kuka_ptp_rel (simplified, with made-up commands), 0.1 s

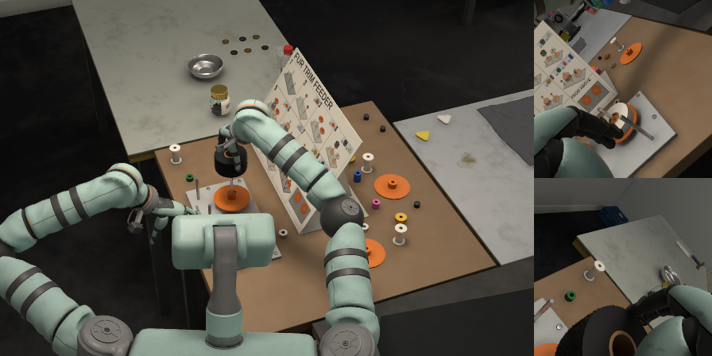R joints 124 30 -56 55 99 -93 52, 731 35 162, 0 0 -100, 88 47 1, 71, tips 12 -1 105, 18 83 106, 3 82 106. L joints 106 86 -50 124 132 -79 27, 501 141 132, 0 0 -100, -45 89 0, 81, tips 13 11 103, 18 -89 104, 4 -89 106. Torso joints 42. Base. Camera -699 -111 1428, 73 3 -68, 4 -100 0

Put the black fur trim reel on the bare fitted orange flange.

R: PTP_REL {A1 -0.30, A2 0.11, A3 -0.06, A4 0.38, A5 -0.21, A6 0.20, A7 0.11}
R: GRIP(55.6)
